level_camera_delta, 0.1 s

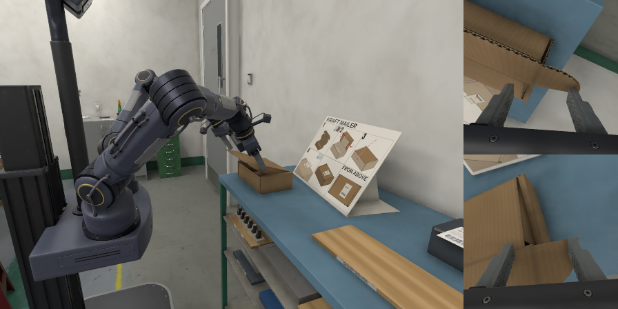R 101 269 895, 44 85 29, 16 25 -96, 64. L 11 270 1127, 52 85 8, -53 25 81, 64. Base. Camera 406, 0 26 96, 100 0 0

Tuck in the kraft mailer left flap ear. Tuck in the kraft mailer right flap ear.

R493529497505500494500 L493528498500499492500 B500500500
